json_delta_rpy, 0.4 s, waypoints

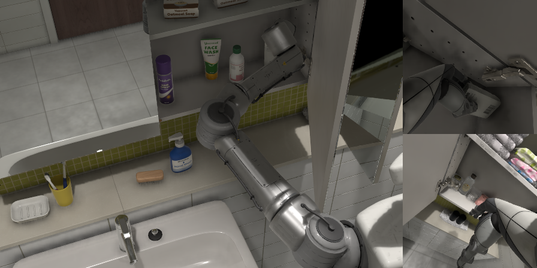R 575 -240 1403, 0 0 -100, 100 0 0, 104, tips 9 -10 133, 25 112 135, 7 113 135, -11 113 131. L 841 58 1336, 43 7 -90, -71 64 -29, 22, tips 15 -30 134, 25 -68 135, 6 -68 135, -11 -68 131. Camera -566 645 2489, 68 -16 -71, -25 -97 -3

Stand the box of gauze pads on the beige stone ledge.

{"right": {"position": {"x": -0.1, "y": 0.6, "z": 0.1}, "rotation": {"roll": 0.0, "pitch": -0.1, "yaw": 0.0}}, "left": {"position": {"x": -137.4, "y": 59.1, "z": 11.7}, "grip": 0.07, "thumb": {"thumb_x": 0.0, "thumb_y": -12.0, "thumb_z": -3.0}, "index": {"index_x": -1.0, "index_y": 5.9, "index_z": -1.5}, "middle": {"middle_x": -0.1, "middle_y": 3.4, "middle_z": -1.0}, "ring": {"ring_x": 0.0, "ring_y": 2.0, "ring_z": -0.7}}}
